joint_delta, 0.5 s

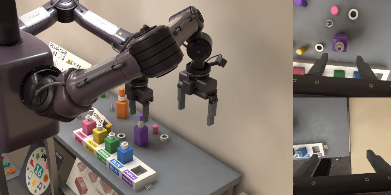R joints 146 50 -138 104 -82 31 131, 465 -321 308, 0 0 -100, 0 -100 0, 110. L joints 108 6 -120 83 -64 21 -12, 508 8 139, 0 0 -100, 0 -100 0, 64. Torso joints 805. Base. Camera -328 -1072 920, 56 69 -46, 78 -63 0

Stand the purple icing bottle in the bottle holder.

R500499501500500500501500 L496500488474504507475500 B500500500
